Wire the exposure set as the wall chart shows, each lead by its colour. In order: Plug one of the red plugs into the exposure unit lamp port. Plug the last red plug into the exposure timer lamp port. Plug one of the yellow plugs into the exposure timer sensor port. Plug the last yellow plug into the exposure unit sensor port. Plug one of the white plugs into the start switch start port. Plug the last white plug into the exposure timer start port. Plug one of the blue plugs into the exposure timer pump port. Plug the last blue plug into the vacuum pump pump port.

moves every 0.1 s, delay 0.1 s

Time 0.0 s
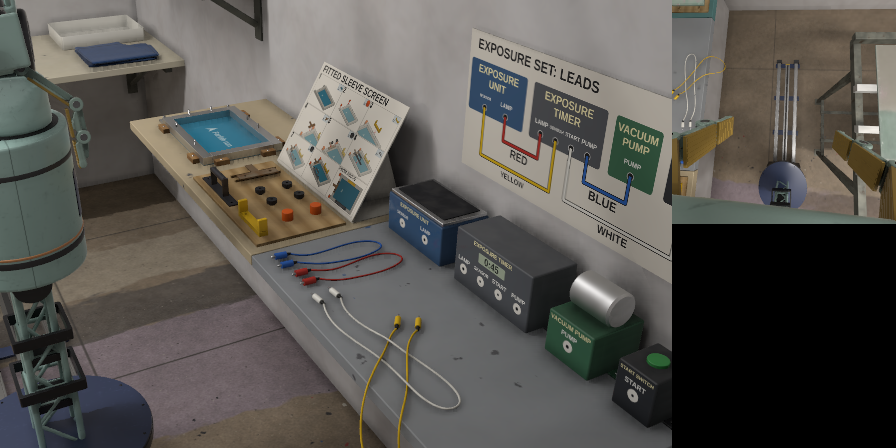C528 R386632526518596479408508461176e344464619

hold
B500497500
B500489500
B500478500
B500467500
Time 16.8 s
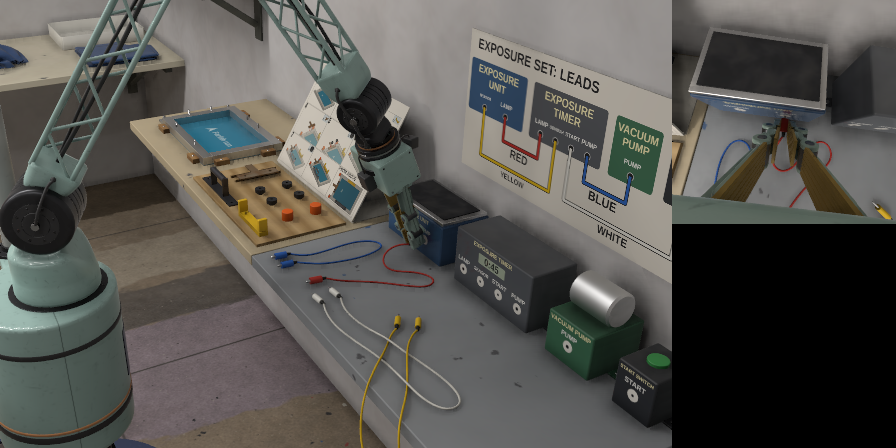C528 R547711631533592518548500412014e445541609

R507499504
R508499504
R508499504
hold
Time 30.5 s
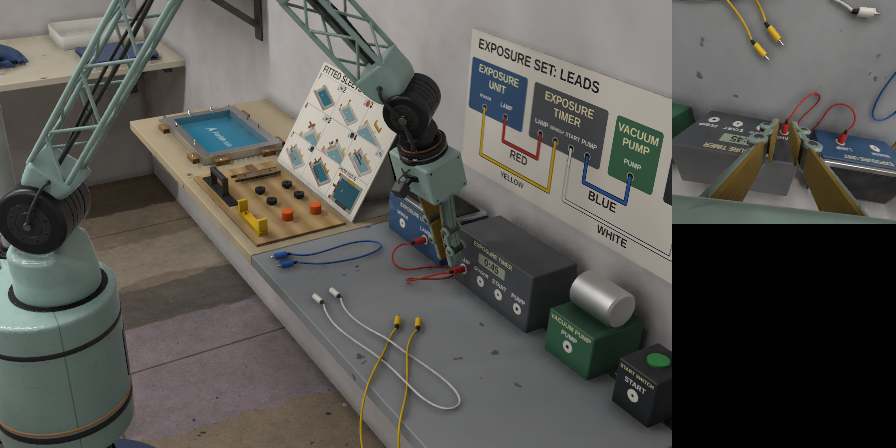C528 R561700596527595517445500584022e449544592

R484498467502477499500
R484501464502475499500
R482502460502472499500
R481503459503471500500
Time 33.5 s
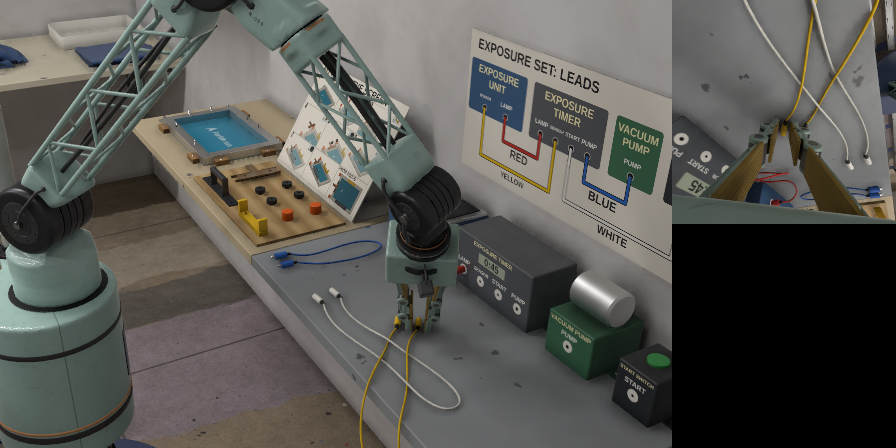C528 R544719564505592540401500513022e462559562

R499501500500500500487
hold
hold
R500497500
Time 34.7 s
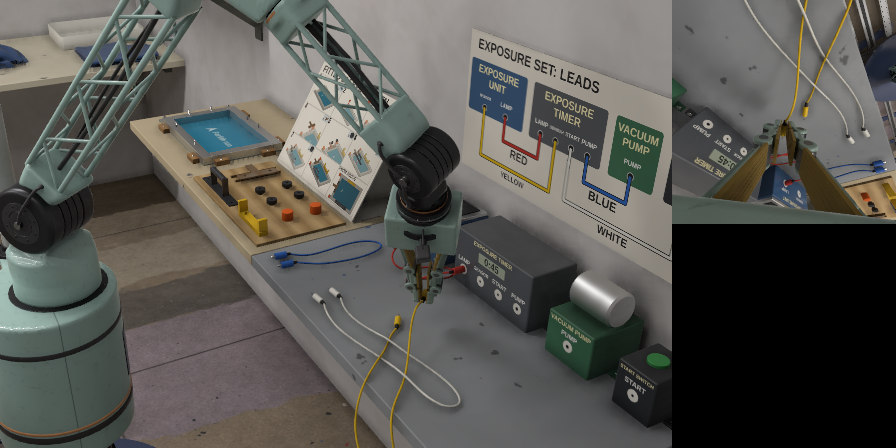C528 R547704567510592538404499528010e453551568

R521498525500535499500
R521500525500534499500
R519501523499530498500
R517504518499525498500
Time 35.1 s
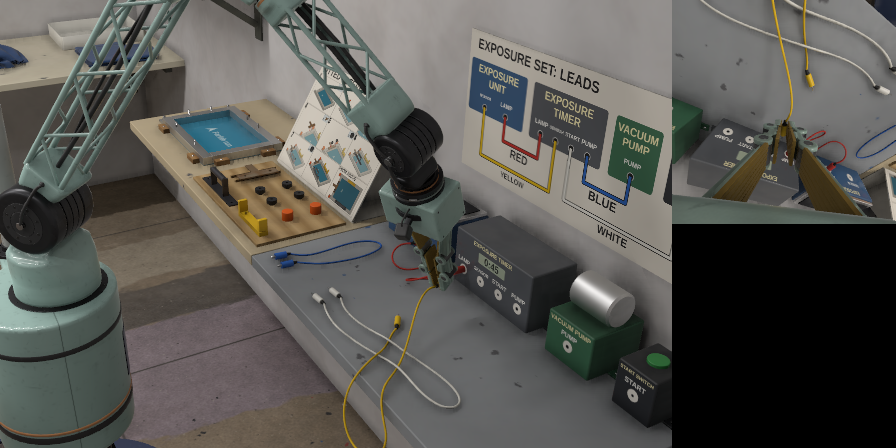C528 R556703577526592529428498569010e449546577

R515509516500519499500
R515514512500512499500
R513517510500505499500
R511515507
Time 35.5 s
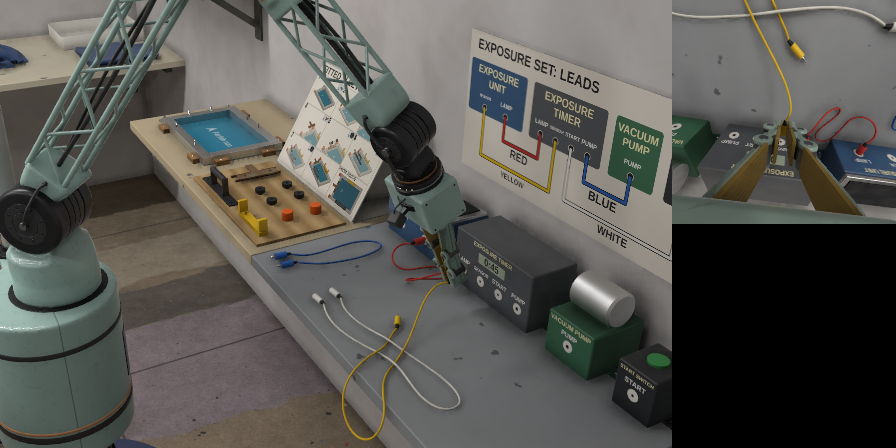C528 R563706584534592520451499587010e451546584

R509509505
R506502503
hold
hold
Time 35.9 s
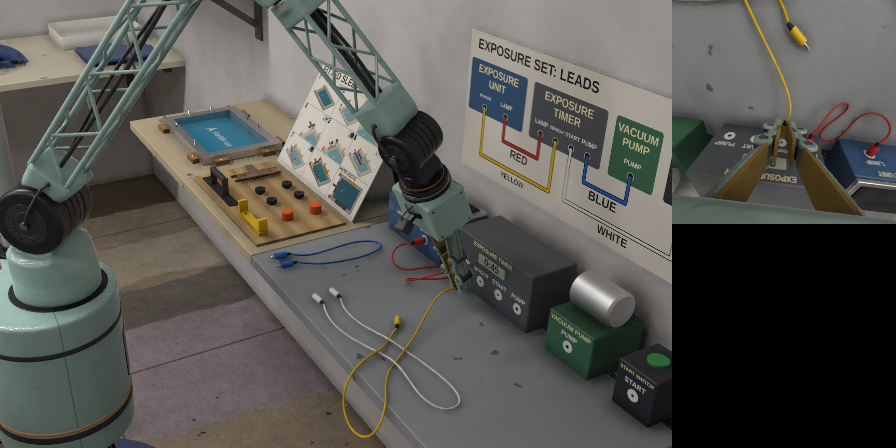C528 R566710586535592519452500587010e455549585

R500500500
R500500500500501500500
hold
hold
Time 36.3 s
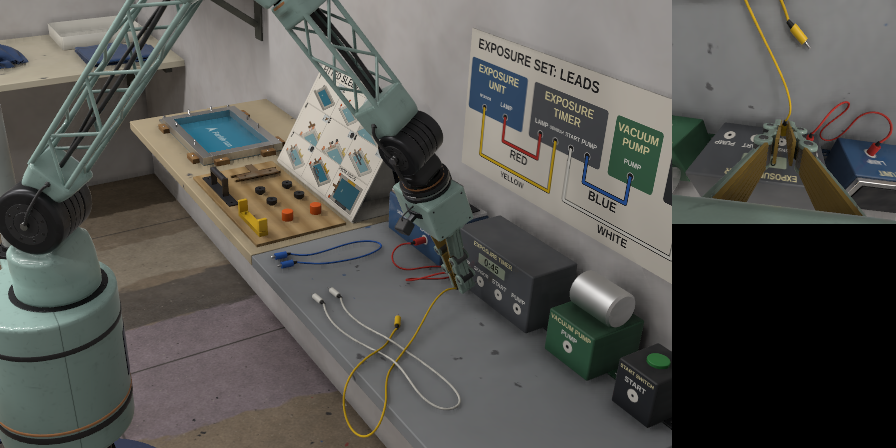C528 R567710586535592519452500588010e455549585

hold
R502501502
R504501503
R505501503
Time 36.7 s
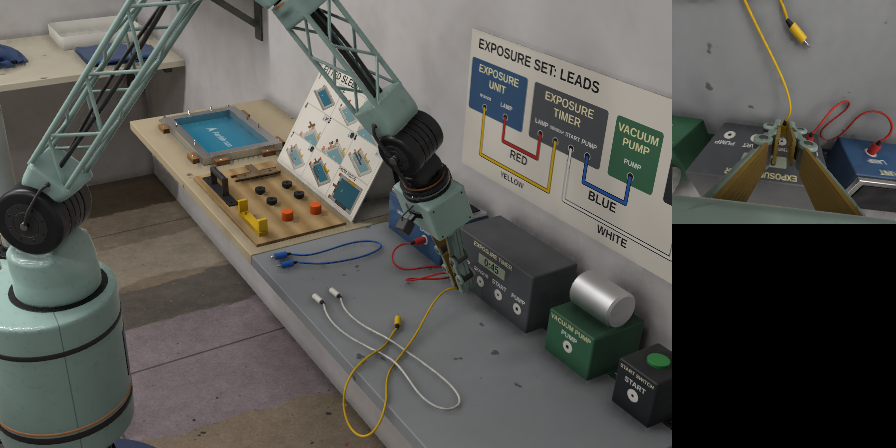C528 R567711586535592519452500588010e456549585

R505499503
R505499503
R504500502
hold
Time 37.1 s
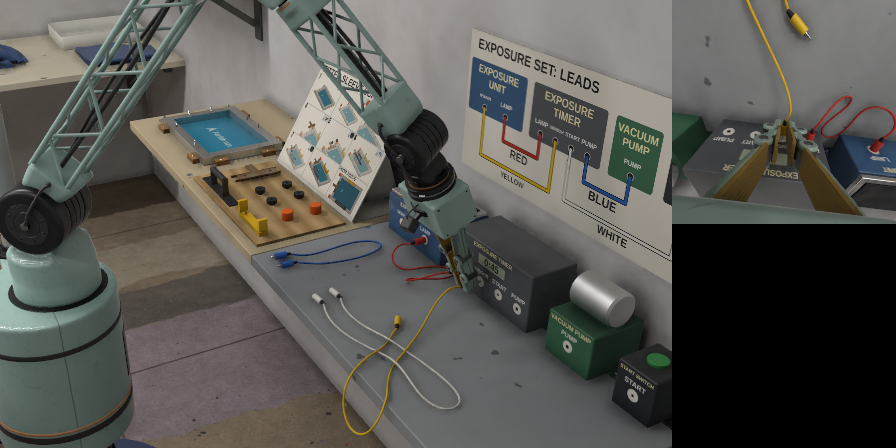C528 R569710587535592519452500588010e457550586

R502500501
hold
hold
R505500503
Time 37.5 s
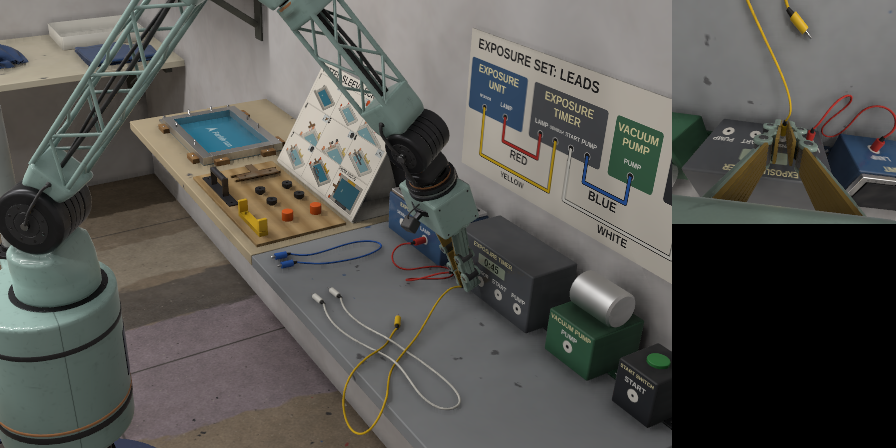C528 R569711588535592519452500588010e457550586

R509500505
R510500505
R509499505
R508500505
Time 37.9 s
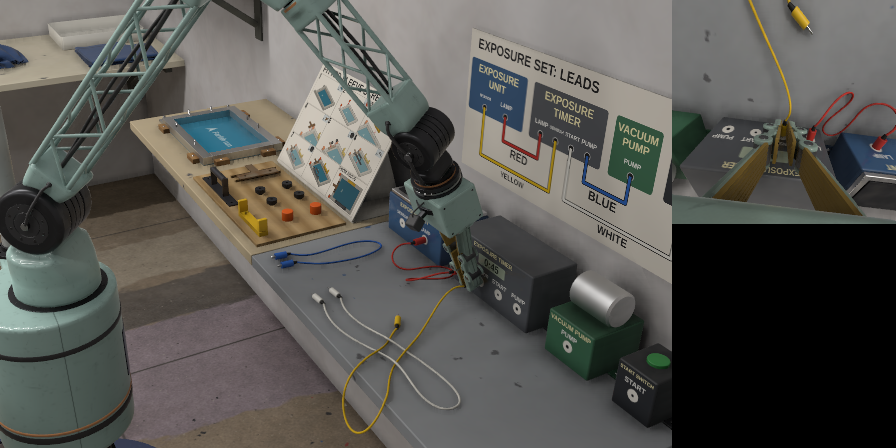C528 R571710588534592519452500588010e459551586

hold
R505500503
hold
hold
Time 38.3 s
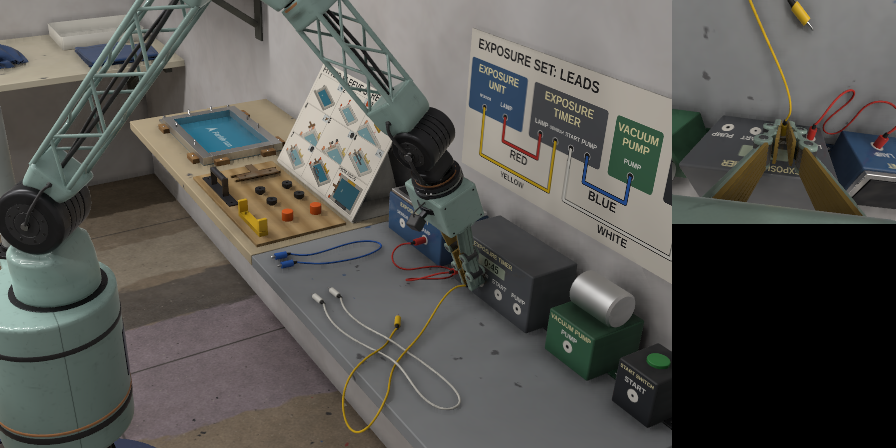C528 R572711589534592519452500588010e459551587

R503500502
R501500501
R500500500
R499500499
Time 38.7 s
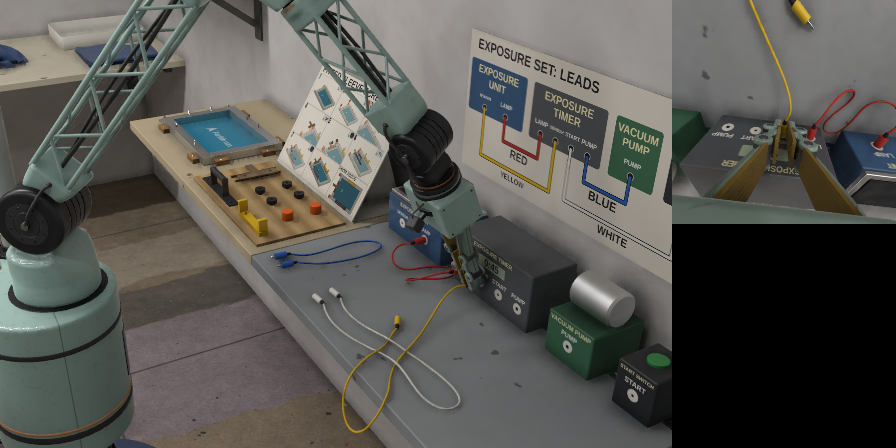C528 R572711589536591519452500588010e458551586

hold
R498501500
hold
hold
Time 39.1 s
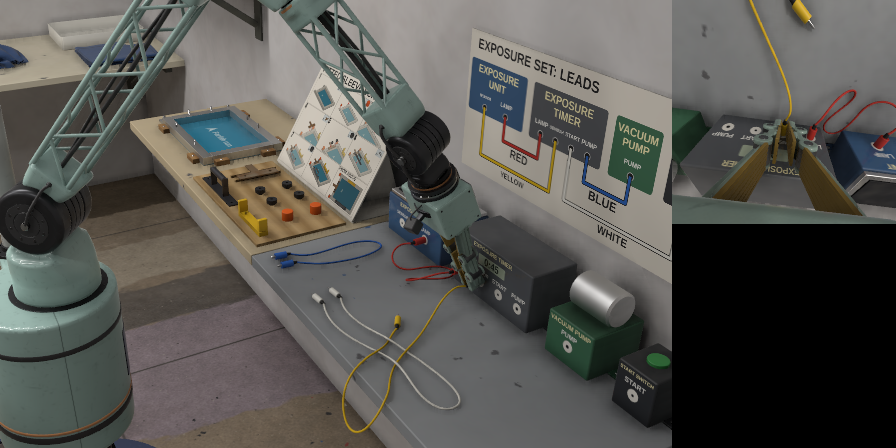C528 R572711589537591520453500588010e458551586

R499500500499499501511
hold
hold
hold
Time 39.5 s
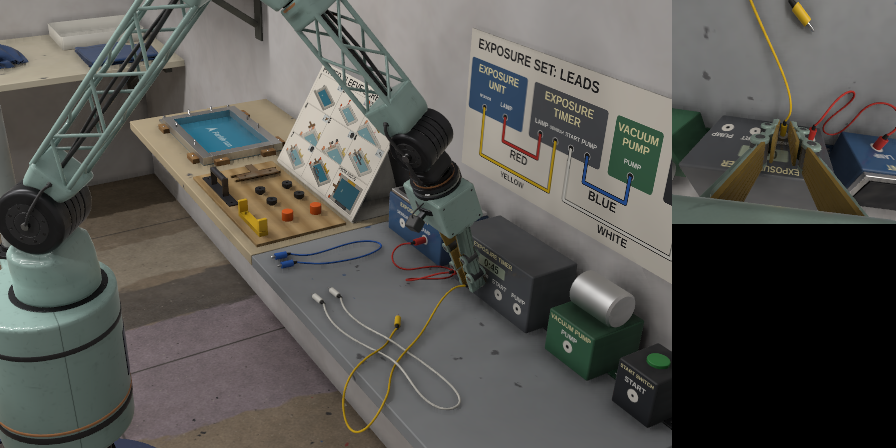C528 R571711589535592519452500588022e458551586

R499497499
R498493499
R495485497
R493478495500499500500
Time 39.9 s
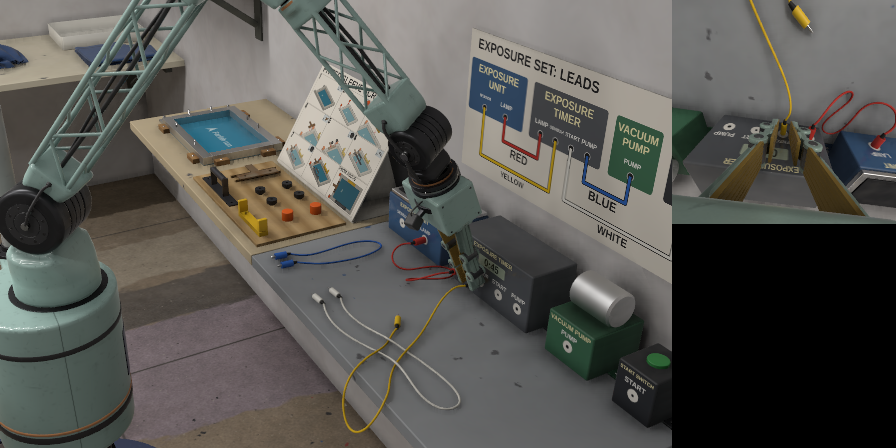C528 R571709588535592519452500588022e457550586

R487476491500494500500
R480480486500488501500
R472487480500481501500
R466494476501474501500
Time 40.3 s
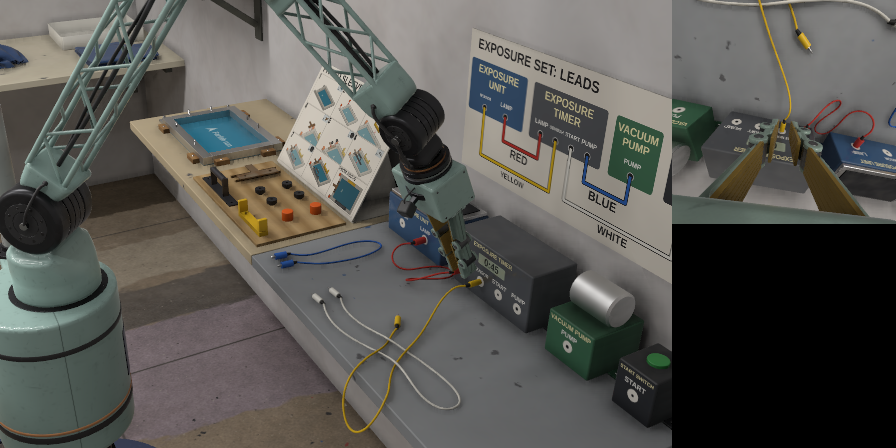C528 R564699584533592522442501581022e450545585

R463499473501470502500
R460501470500467502500
R460502470500466502500
R464504473500469502500
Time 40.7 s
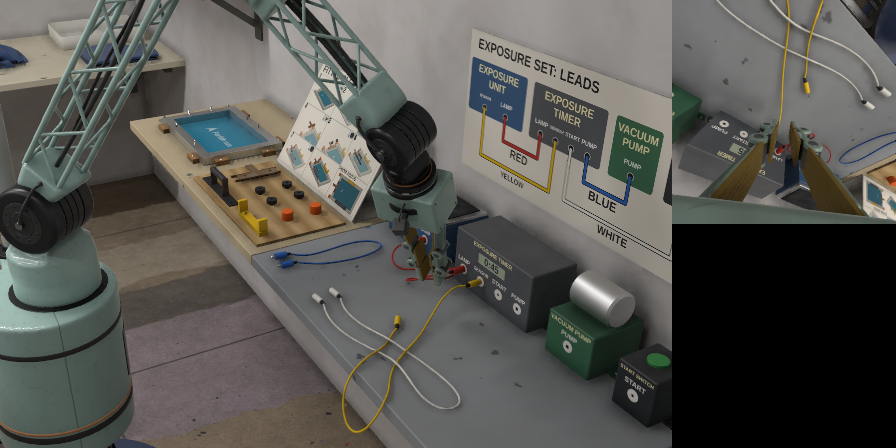C528 R548699572521592534412502548022e446544575

R470507478500474503500
R476512484499480503500
R484515488499486502500
R492513494500492502500
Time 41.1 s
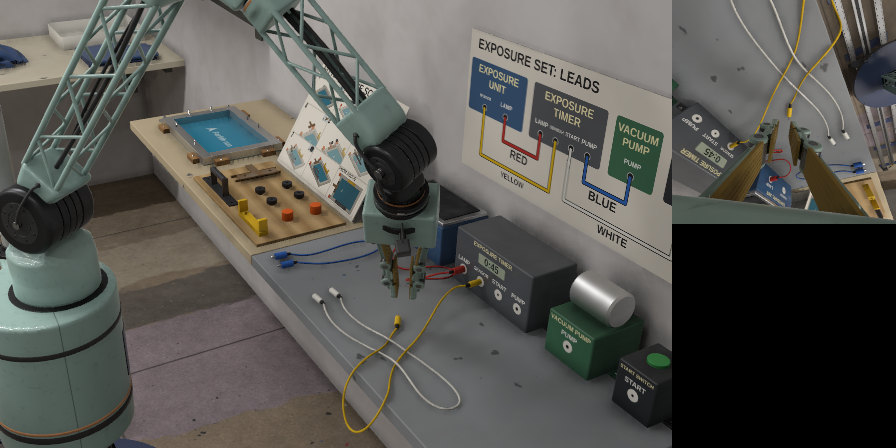C528 R536702564507592538401501516022e447547567

R497509498
R499505500499499501500
hold
hold
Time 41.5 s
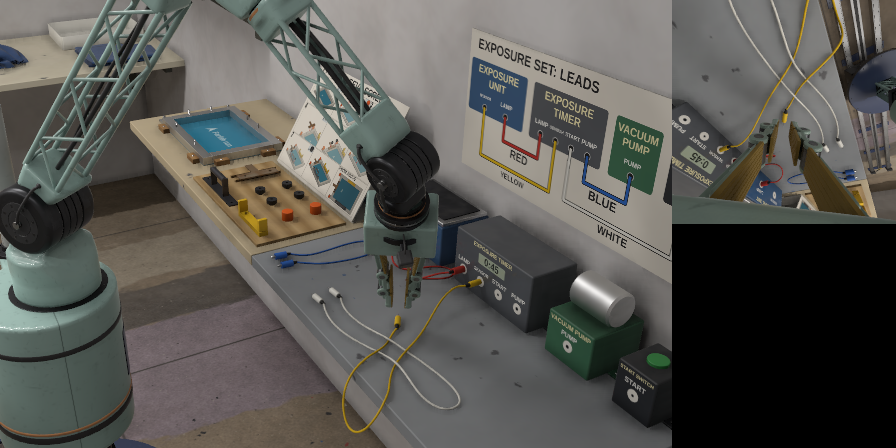C528 R534705563505592539401500511022e449549565

hold
R500506502
R501512503
R501521505500499500500
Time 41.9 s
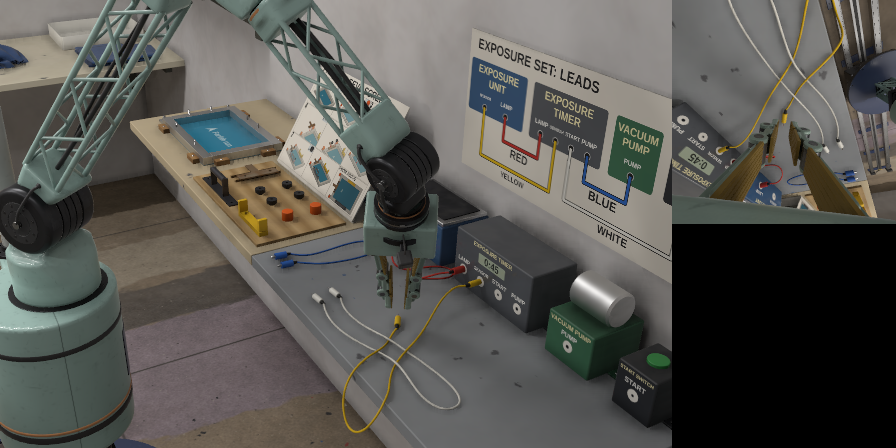C528 R534707563504592538401500511022e450549565

R500525505500498500500
R500524504
R500520502
R500513501
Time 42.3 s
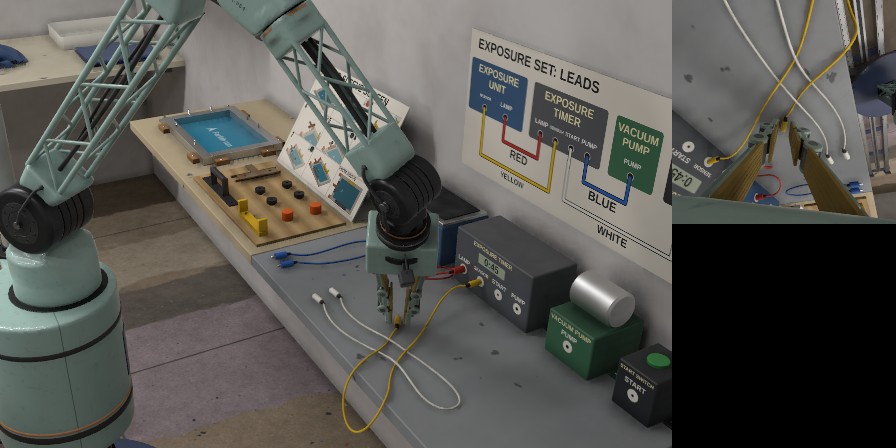C528 R535716565503592539400500509022e455554564

R500508500
hold
hold
R500502500500500500490
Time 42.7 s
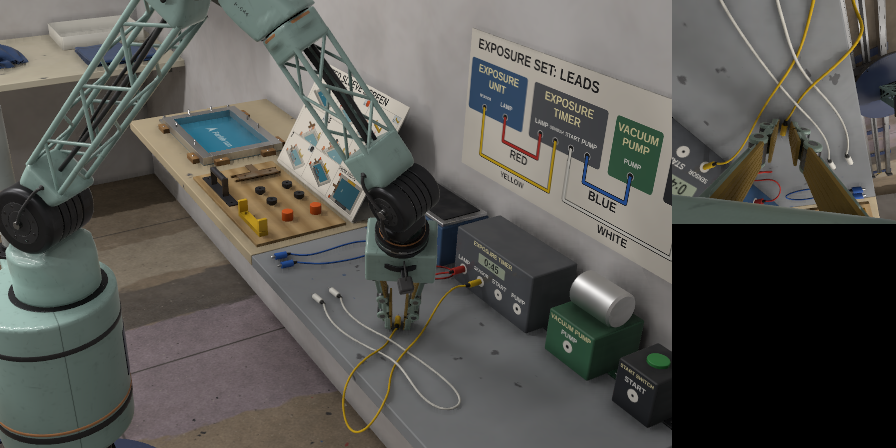C528 R535719565504592539400500509022e457555563

R500502500500500500490
R500502500500500500490
R500501500500500500485
R500501500
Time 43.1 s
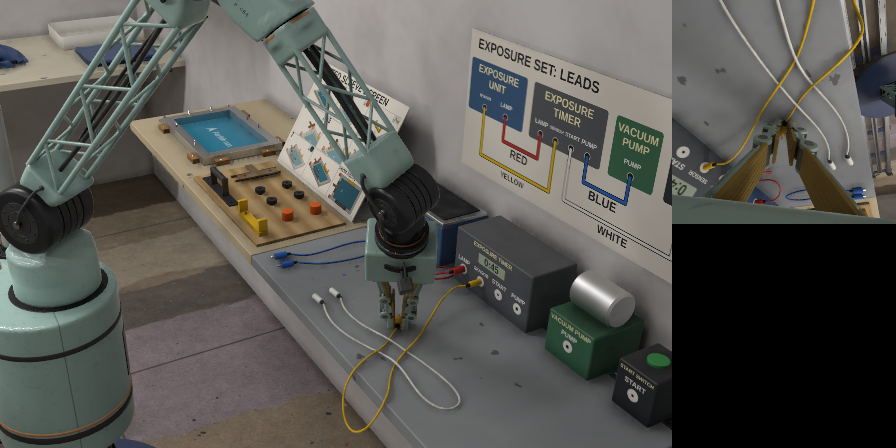C528 R535719565504592539400500510012e457555563

hold
R500498500
R500492500
R500482502500501500500
R500472505500502500500
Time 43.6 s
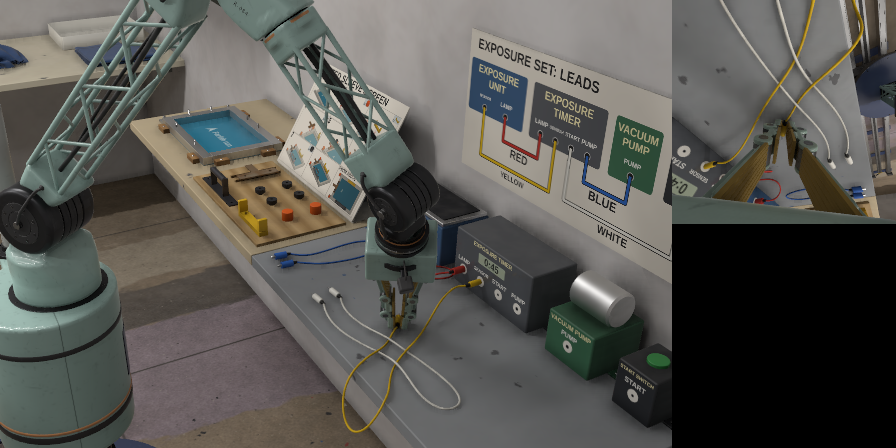C528 R535718565504592539400500510010e456554564

R498469514500505501500
R496472528500509501500
R495479543500514500500
R493486555500518500500
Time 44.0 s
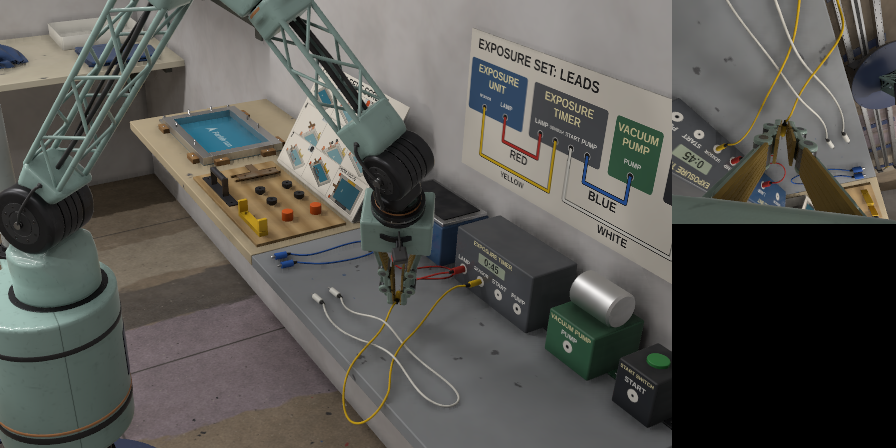C528 R534706571507592538402500518010e448547570

R493493563501521500500
R493497565501522500500
R492499564501522499500
R492500562502522499500
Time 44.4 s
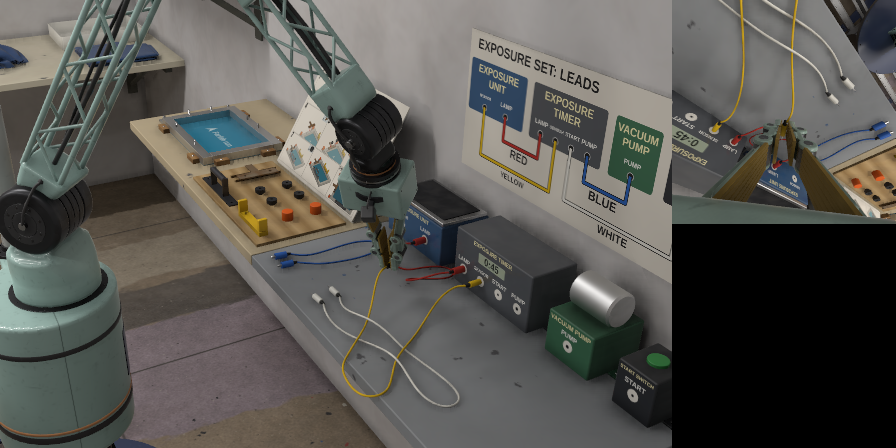C528 R532703597517593533411500546010e438538586

R493500560502521499500
R494500558502519500500
R494500555501518500500
R496502551501517500500
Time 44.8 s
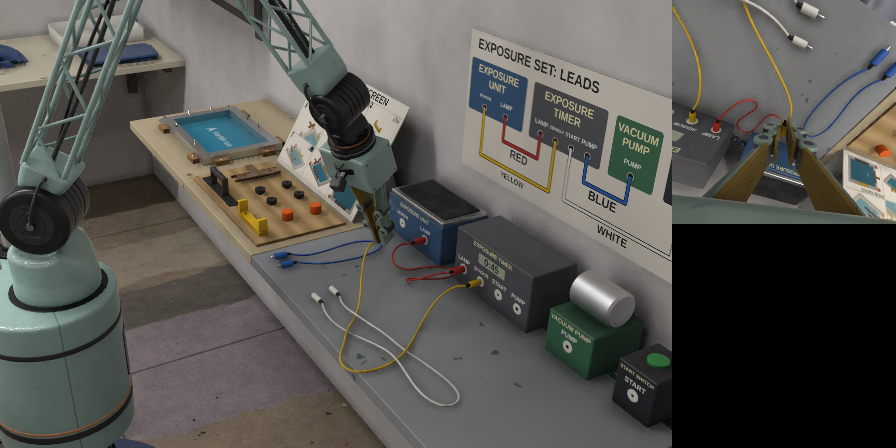C528 R529703623528593526430501571010e430534602

R497504548502515500500
R500507538502512500500
R502509529502508500500
R507513519501504500500
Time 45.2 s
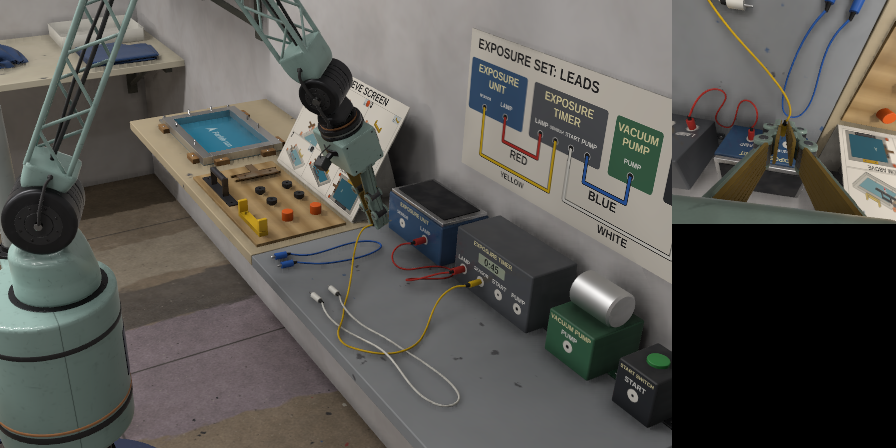C528 R528705642533592519448501586010e429533614

R510516511
R511512507
R508505505
R504500503
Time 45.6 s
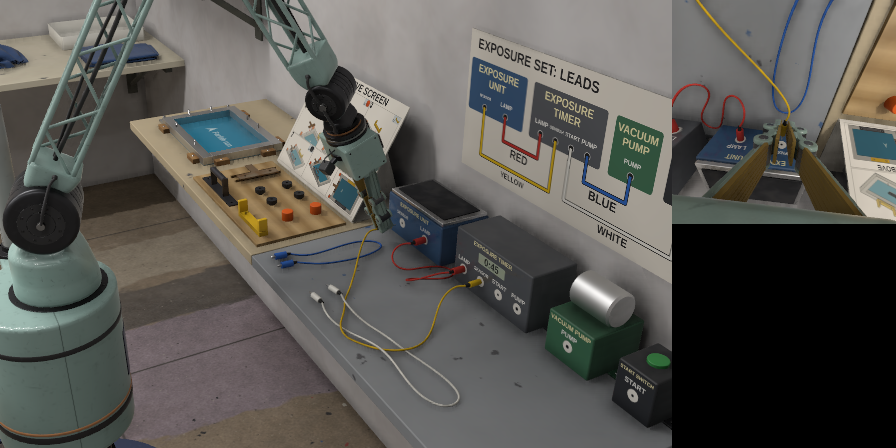C528 R531711648533592518452500588010e435537618

hold
hold
R500499500
R500500500500501500500
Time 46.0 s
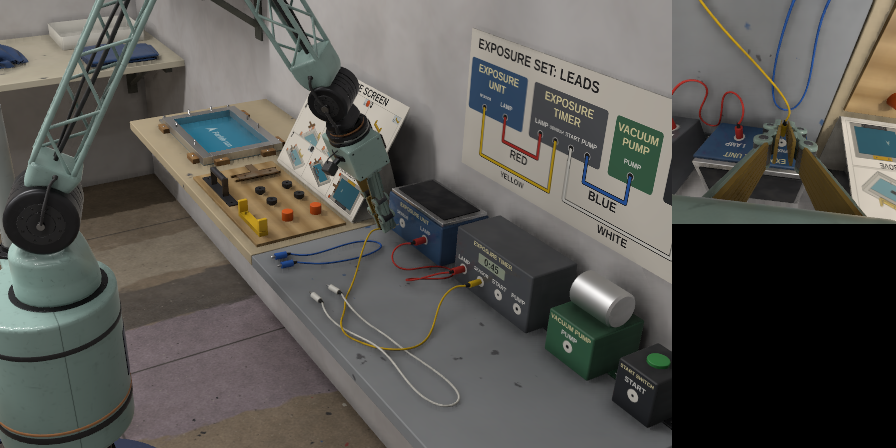C528 R532711649534592519451500587010e436537618

R500500500
hold
hold
R502499501
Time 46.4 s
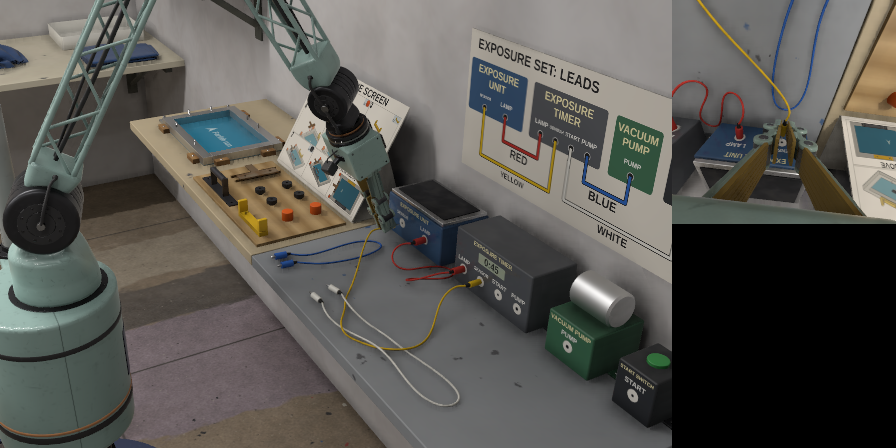C528 R532711649534592518452500588010e436537618

R504499502
R505500503
R506500503
R505500503
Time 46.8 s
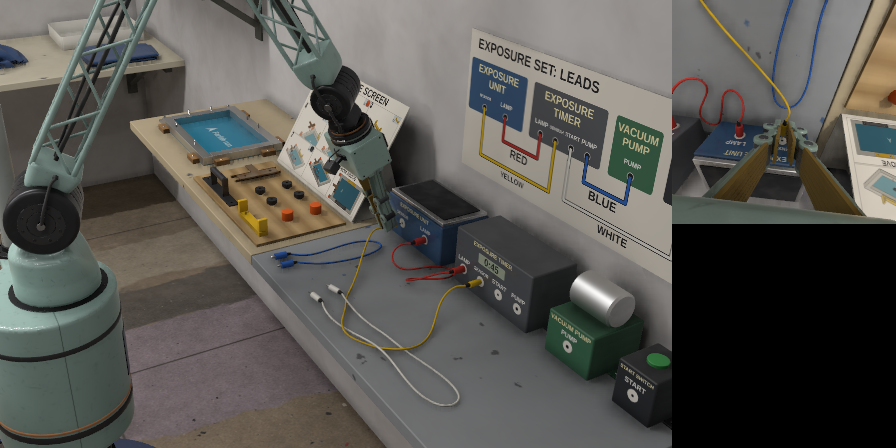C528 R534711650534592518452500588010e437538619

R504500502
R503500502
hold
hold
